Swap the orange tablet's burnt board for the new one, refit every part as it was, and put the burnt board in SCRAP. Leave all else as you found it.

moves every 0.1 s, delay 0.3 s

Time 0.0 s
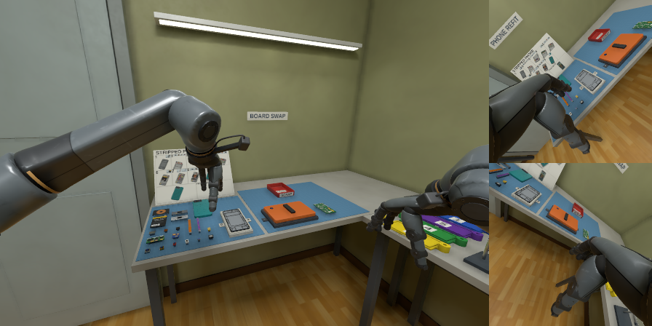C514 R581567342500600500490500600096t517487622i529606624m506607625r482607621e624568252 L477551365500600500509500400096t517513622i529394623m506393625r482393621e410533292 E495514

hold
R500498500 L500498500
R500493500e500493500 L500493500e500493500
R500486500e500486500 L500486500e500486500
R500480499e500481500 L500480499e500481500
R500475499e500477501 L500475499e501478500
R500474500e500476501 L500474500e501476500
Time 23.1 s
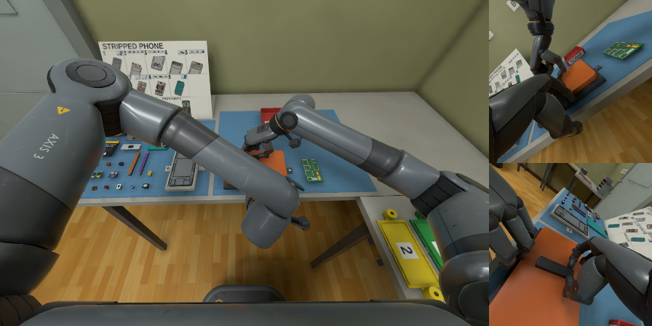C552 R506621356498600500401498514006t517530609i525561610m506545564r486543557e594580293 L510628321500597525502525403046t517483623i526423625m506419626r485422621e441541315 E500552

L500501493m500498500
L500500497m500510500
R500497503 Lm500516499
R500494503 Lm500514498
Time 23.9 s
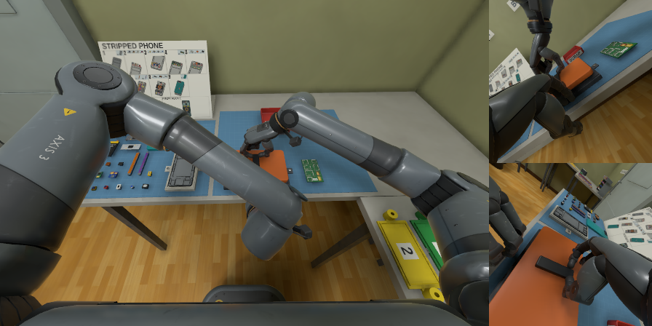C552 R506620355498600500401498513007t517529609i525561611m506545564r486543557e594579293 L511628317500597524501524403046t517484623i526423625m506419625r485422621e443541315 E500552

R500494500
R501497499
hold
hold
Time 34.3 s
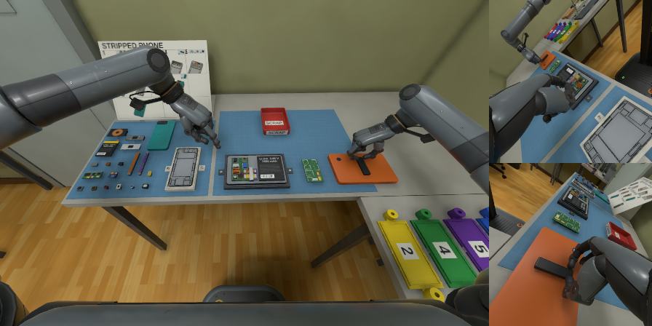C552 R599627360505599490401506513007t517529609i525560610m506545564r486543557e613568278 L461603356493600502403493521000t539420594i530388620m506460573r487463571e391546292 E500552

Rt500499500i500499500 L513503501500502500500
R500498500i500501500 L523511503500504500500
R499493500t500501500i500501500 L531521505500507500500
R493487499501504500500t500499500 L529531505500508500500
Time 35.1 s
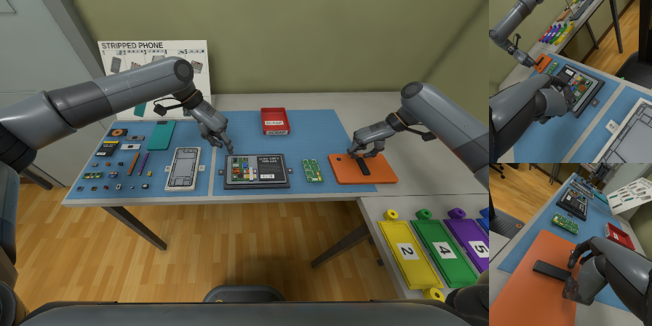C552 R597625359505599490401506516008t517529609i525561610m506545564r486543557e614567276 L473611358493600502405493531000t535423595i530390620m506460565r487462559e399552299 E500552

R461494493502518500500t501493501m500499505r500500504 L498512500
R460496493502519501500 L498509501
R459497492502519501500 L497508501
R459497492501518500500m500500501 L497509501
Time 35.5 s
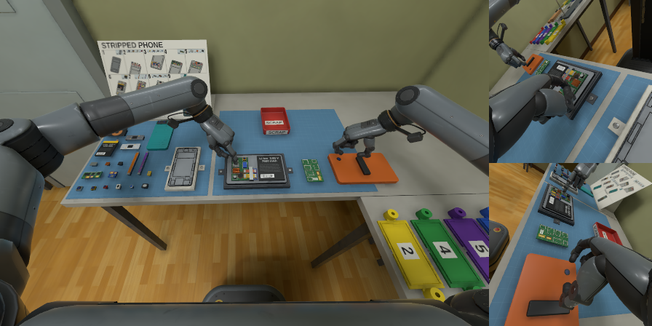C552 R586619357504599491407507536026t517517609i527575609m506544570r487540563e619563267 L476622358494600502408493538000t535423595i530390620m506460565r487462559e403557302 E500552

R459499493501518500500
R459499494502519500500 Li500503502
R459500493502519500500
R458501492501519500500 L500506499i499505502
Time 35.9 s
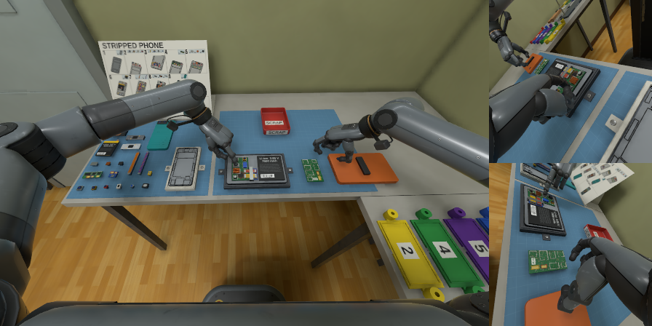C552 R568618354502600493421506560033t518512610i527580611m506543574r487540566e622560263 L475625359495600502408494538000t535423595i530387619m506460565r487462559e404559302 E500552

R458501493501519500500 Li499506502
R459501494502519500500 Li499506503
R459502493502519500500 Li499507503
R459502493502519500500 Li499508503
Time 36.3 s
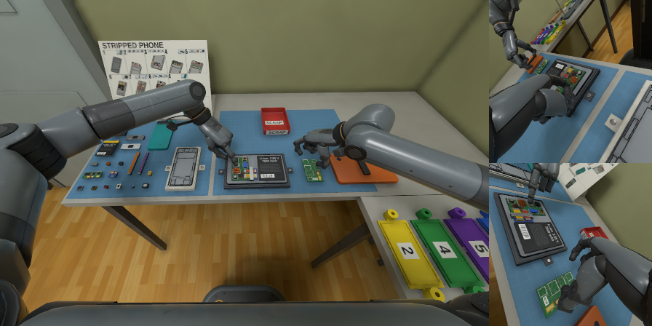C552 R548617349500600494443505582033t518512610i527580611m506544575r487540566e621564264 L475625359496600502407496538000t535423595i530386619m506460565r487462559e404559302 E500552

R459503494502519499500 Li499506502
R459504493502519499500 Li499507502
R459505493502519500500 Li499508503
R461507494501518500500
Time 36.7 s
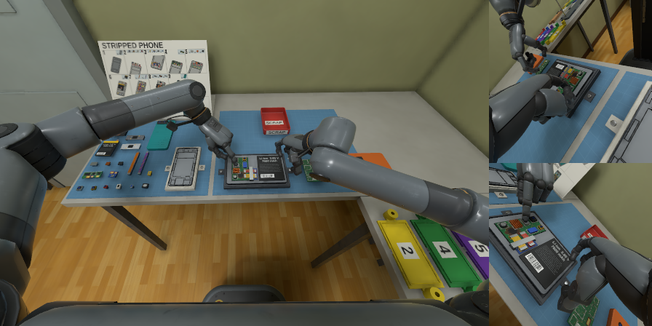C552 R532618346499600497465503594033t518512610i527580611m506544575r487540566e613578272 L475625359496600502407496538000t535423595i530388620m506460565r487462559e403559302 E500552

R463510494501517499500
R471512495501514499500 Li499509503
R483512497501509500500
R493509499e492502502
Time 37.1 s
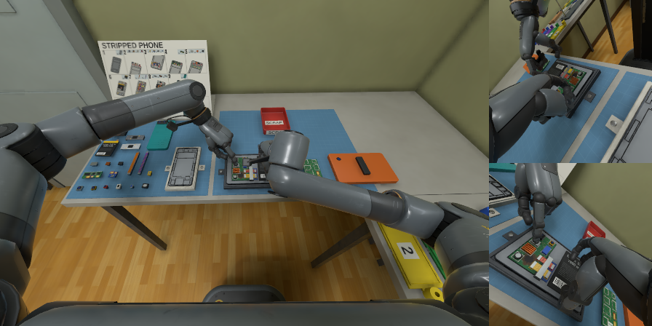C552 R512620343499600500497500600033t518512610i527580611m506544575r487540566e596591283 L475625359496600502407496538000t535423595i530388620m506460565r487462559e404559302 E500552

R498505500500501500500 Li499510503
hold
Li499510503
hold
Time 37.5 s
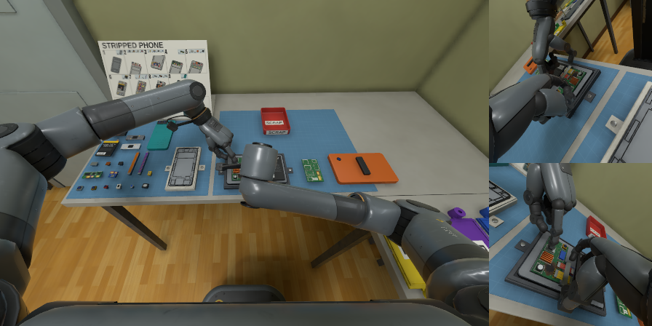C552 R504624341500600501512499599033t518512610i527580611m506544575r487540566e586596287 L476625359496600501407496538000t535423595i530388620m506460565r487462559e404559302 E500552

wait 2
R501501502
Li499510504
R500501502 Li499511504
hold
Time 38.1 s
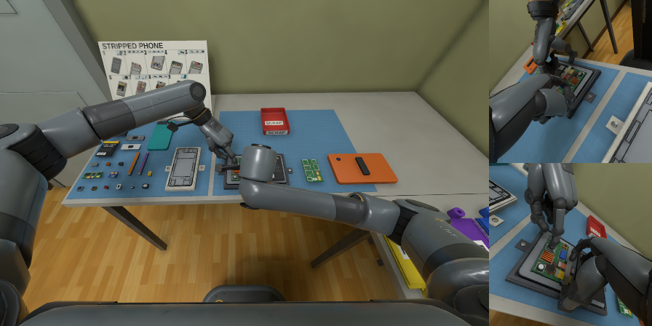C552 R503625341500600501512499599033t518512610i527580611m506544575r487540566e585596287 L476625359497600501407496538000t535423595i530389620m506460565r487462559e403559302 E500552

hold
R500503501
R501506502
R501507502 Li499511503
R500506501
